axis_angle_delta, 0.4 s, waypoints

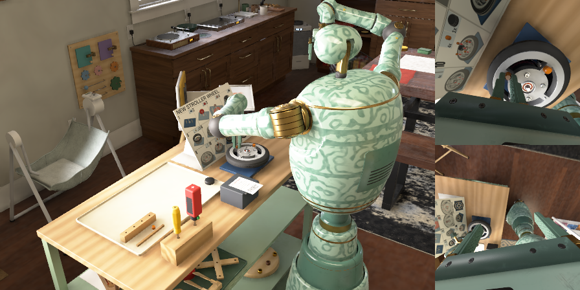R 407 -300 449, 0 0 -100, -74 -67 0, 110. L 527 95 85, 0 1 -100, -75 -66 -1, 13. Base. Camera -917 1149 1050, 74 -48 -47, -56 -83 -3

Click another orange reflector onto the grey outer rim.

right position: 0.0 0.0 -0.1
left position: 0.0 0.0 -0.1; rotation: 0.07 -0.32 -0.94 0.7; gripper: 2.8
base: 0.0 0.0 0.0
